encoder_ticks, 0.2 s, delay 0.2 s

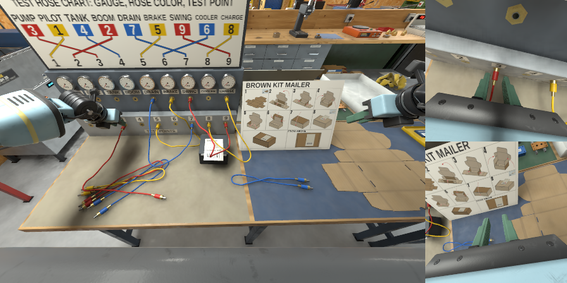R joints 141 80 -118 114 -102 65 -144, 504 -436 261, 57 0 -82, 0 -100 0, 27. L joints 106 53 -105 76 -106 46 -146, 661 416 111, 56 2 -83, 2 -100 -1, 27. Torso joints 478. Base. Head 0 47. Camera 143 0 549, 68 0 -73, 0 -100 0
3657,2961,711,3342,889,2786,413,27,3254,2650,858,2915,843,2570,384,27,478,0,0,2048,2048,2582

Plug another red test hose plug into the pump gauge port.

3657,2960,710,3342,888,2786,413,27,3365,2740,859,3069,850,2678,413,27,479,0,0,2048,2048,2581
